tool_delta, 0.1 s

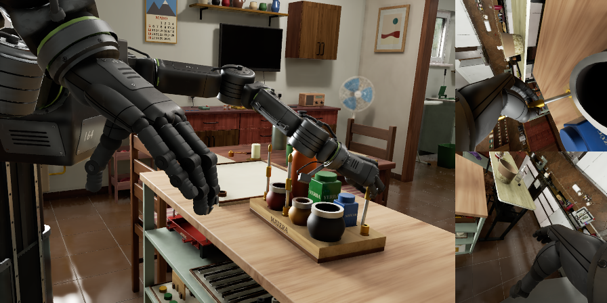R -64 113 335, 2 100 1, 96 -2 -30, 81, tips 13 -17 100, 18 95 101, 3 95 102, -10 96 99, -24 93 82. L 342 279 891, 53 65 55, -71 -1 70, 10, tips 13 -27 104, 20 -49 106, 6 -49 105, -8 -36 47, -18 -35 43. Base. Camera 426, 1 21 98, 100 -4 0

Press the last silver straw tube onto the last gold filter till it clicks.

R500500500t500500500i500500499m500501500r500499500l500500500 L499500499501500499490t503487496i499506498m499506497r500500500l500500500 B500500500
